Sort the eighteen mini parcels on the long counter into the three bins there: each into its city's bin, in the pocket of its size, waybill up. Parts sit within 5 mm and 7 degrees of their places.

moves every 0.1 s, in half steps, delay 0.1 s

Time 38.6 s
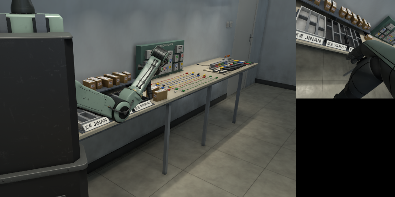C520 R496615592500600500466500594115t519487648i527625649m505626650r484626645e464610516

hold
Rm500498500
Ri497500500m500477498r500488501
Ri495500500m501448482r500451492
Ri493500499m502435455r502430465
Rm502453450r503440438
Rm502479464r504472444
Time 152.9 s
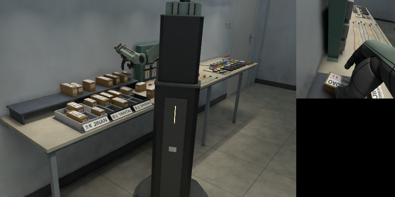C520 R452640841476591534582500558034t520519649i520593650m508553589r487548580e497596733

hold
R500516500
R502532501
R502542501502498501500
R500544500
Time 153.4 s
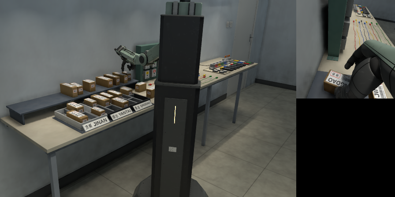C520 R452644841476591535581500558034t520519649i520593650m508553589r487548580e497596733

R500538500
R500526500
R500512500
hold
hold
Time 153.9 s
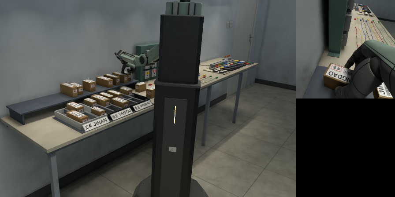C520 R452652841475590535581500559034t520519649i520593650m508553589r487548580e497597733

hold
Rt500502500i500499500
Rt500505500i500495500
hold
Rt500504500i500495500
Rt500504500i500496500
Ri500501500
Rt499500500i500499500
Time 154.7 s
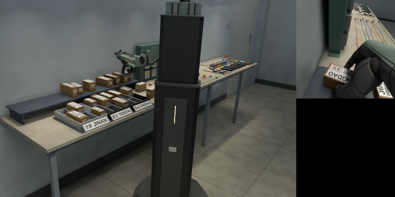C520 R452652841475590535581500559026t520525649i520588650m508553589r487548580e497597733

Rt500503499i500495499m500500499r500500499
Rt500506499i501490499m500500496r500500496
Rt501509498i501490498
R503498499m500500496r500500496
R503486499t501511498i501491498m500500496r500500497
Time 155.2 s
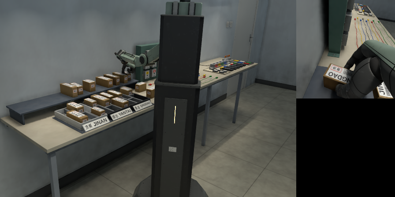C520 R452652841475590535581500559025t520525648i520586650m508553586r487548576e497597733

R504474495i501491499m500500496r500500497
R517476483m500500496r500500497
R529484470500498500500m500500496r500501497
R539490461
R545494455501496503500t500509499m500500497r500501497
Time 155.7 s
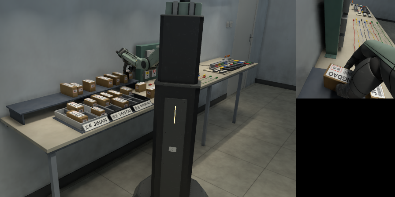C520 R456647836475590535580500559024t520526648i520586650m508553580r487549571e501604729

R549500450m500501497r500501497
R551502445500496500500
R557504436500496500500
R561504427502496501500r500502499
R557504419502494501500
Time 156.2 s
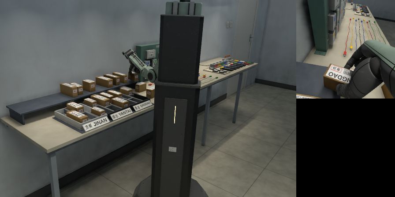C520 R472647818472589535578500563025t519526648i520586650m508554576r487551568e516626711

R551506413500494500500
R544506408500494500500
R535506404502494501500
R528506401
R519506400500496500500
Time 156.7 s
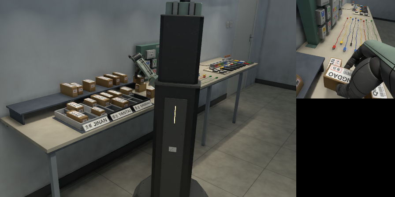C520 R482648795469588535574500567025t519526648i520586650m508554576r487552567e528637695

R511506399499494502500
R505506399499494502500
R497506398500494500500
R490506398500494500500
R488504399499494502500
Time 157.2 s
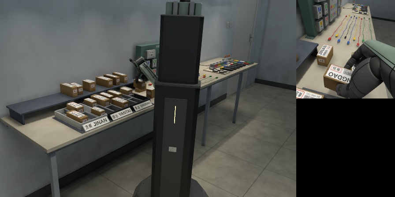C520 R483649766467588534571499570025t519526648i520586650m508554576r487552567e540642676

R488504399499494502500
R488508399499494502500
R486512402499494502500
R488518409499494502500
R490526427499496502500t502510498
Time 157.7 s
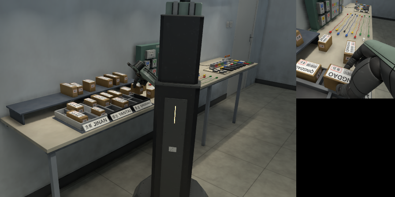C520 R480651739463587534568500574025t519526648i520586650m508554576r487552567e552644666

R493532458
R496528483498498499500
R498516495
hold
hold
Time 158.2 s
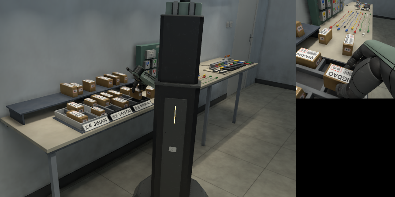C520 R479657731463587533566500575024t520526648i520586650m508554576r487552567e558643664

hold
R499508497502500501500
R500516496504500500500
R501520498
R501518498
R503518497
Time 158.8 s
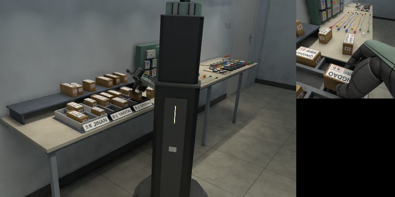C520 R479660730463586535566498575024t520526648i520586650m508554576r487552567e560643664

R504518495
R500526500497500497500
R494534504494500493500
R493532506493500491500
R494526504494500493500
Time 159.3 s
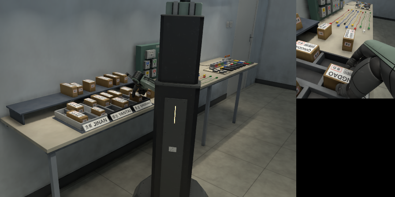C520 R478667730465588533566498575024t520526648i520586650m508554576r487552567e560643664

R497514503497500497500
hold
hold
Rt500507499i501492499
Rt500502500i500497500
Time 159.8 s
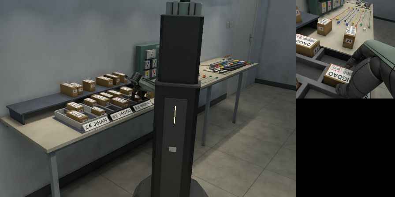C520 R478671731468590530566498575025t520526648i520586650m508554576r487552567e558643664

R500498500t500499500i500501500
R500494500
R500482500i500501500
R494470504t500499500i500501500
R478462519t500497500i500503500
R458458535t500493500i500507500m500499504r500498503
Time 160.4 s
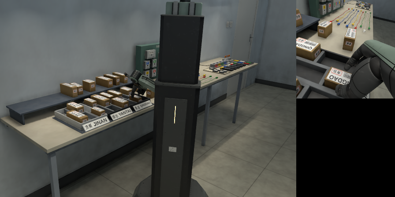C520 R477666732468590530566498575028t520524648i519588650m508554576r487552567e557643665

R440460550498498499500t500491500i500509500m500498508r500497507
R426466559t500492500i500508500m500498509r500497508
R422468564m500500507r500498507
R423470565500498500500m500501505r500499505
R424470563m500501504r500500504
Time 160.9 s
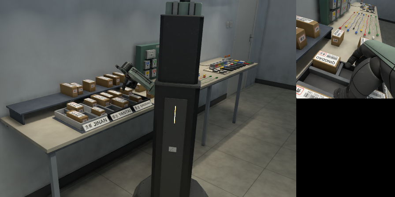C520 R456655749468590529565499576042t520514649i519599650m508552587r487548577e530641676

R422470564
R422470564500498500500
R422470564
R422472564499498502500
R424472563
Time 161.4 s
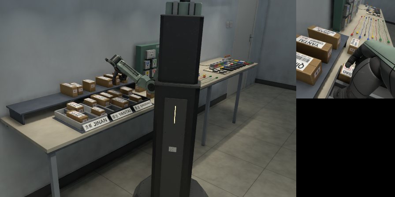C520 R437648765468591528564499577043t520514649i519599650m508553589r487548580e511633686

R424470563501498503500
R422470562502496501500
R425474561500498500500
R429478556499498502500
R447486544
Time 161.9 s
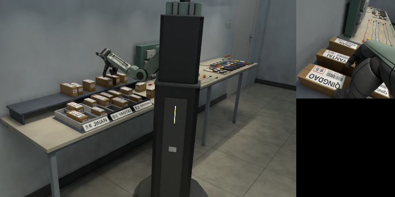C520 R414639785468591526563500578043t520514649i519599650m508553589r487548580e488613702

R466494527
R485500511
hold
R500502500
hold
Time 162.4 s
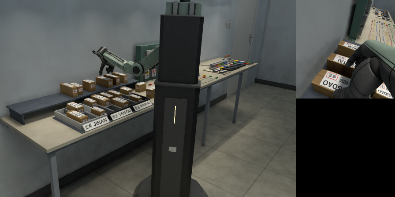C520 R410639788467591526562500578043t520514649i519599650m508553589r487548580e485609705

hold
R497514501
R496530500
R496540500
R497542501
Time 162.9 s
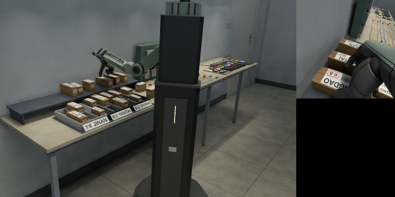C520 R409643789467591526562500578043t520514649i519599650m508553589r487548580e485609705

R497536501
R500526500
R503514499
hold
R500498500
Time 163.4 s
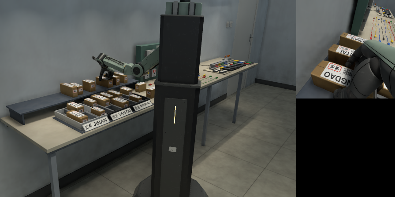C520 R409651789467591526562500578043t520514649i519599650m508553589r487548580e486609704

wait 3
Rt500504500i500498500
Rt500506500i500496500
Ri500496500
Rt500504500i500495500
Rt500504500i500494500
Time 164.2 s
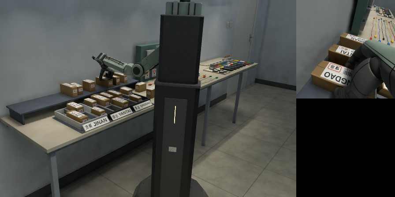C520 R409651789467591526562500578037t520518649i519596650m508553589r487548580e486609704

Rt500499500
Rt500502500i500497499
Rt500506499i501494499m500500497r500500497
Rt500511499i501491499m500500496r500500496
Rt501510499
R500492500t501511499i501489499m500500496r500500497
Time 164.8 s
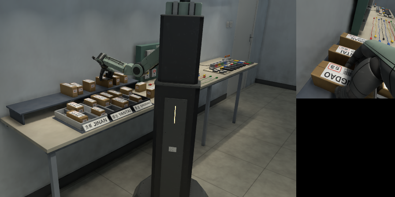C520 R409651789467591526562500578033t519520648i519592650m508553586r487549577e486609704

R503478499m500500496r500500497
R516470487m500500496r500500497
R538474470m500500496r500501497
R559482454502502501500m500500496r500501497
R571490444
